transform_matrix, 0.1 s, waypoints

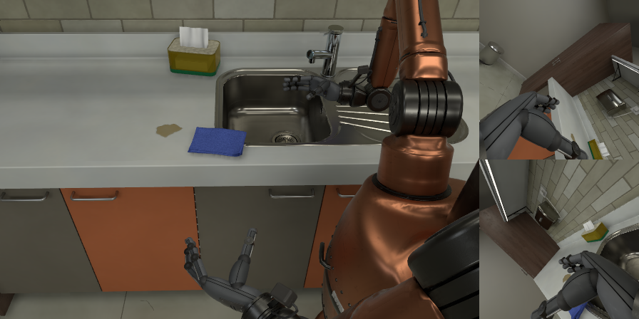R 226 -443 1112, 88 48 7, 48 -87 -5, 81, tips 13 -10 103, 18 89 104, 3 90 105, -11 90 102. L 423 87 1169, 3 -98 17, -96 1 26, 81, tips 13 10 103, 18 -89 104, 3 -89 105, -11 -90 102. Camera 408 464 1665, -2 -75 -66, -100 3 1
right matrix: -0.041 0.482 0.875 0.226 -0.079 -0.875 0.478 -0.443 0.996 -0.049 0.074 1.112; gripper: 0.081; thumb: 0.013 -0.010 0.103; index: 0.018 0.089 0.104; middle: 0.003 0.090 0.105; ring: -0.011 0.090 0.102
left matrix: 0.263 -0.964 0.034 0.423 0.176 0.013 -0.984 0.087 0.949 0.265 0.174 1.169; gripper: 0.081; thumb: 0.013 0.010 0.103; index: 0.018 -0.089 0.104; middle: 0.003 -0.089 0.105; ring: -0.011 -0.090 0.102

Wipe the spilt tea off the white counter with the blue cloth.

stay
